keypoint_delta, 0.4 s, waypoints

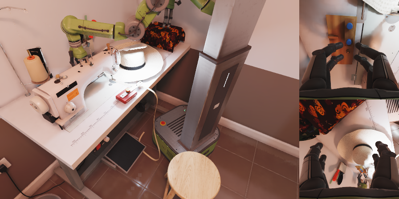R 86 447 1242, -33 94 9, 42 23 -88, 126, tips 18 -74 147, 18 74 147, -18 74 147, -18 -74 147. L -366 615 896, 1 100 0, 86 -1 -52, 29, tips 19 23 147, 18 -23 146, -18 -22 147, -18 22 147. Base. Camera 1455, 2 68 73, 100 -3 0

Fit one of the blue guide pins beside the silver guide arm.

R501500500 L500508500496500502504500498t500496499i500505499m500505498r500494498 B500500500
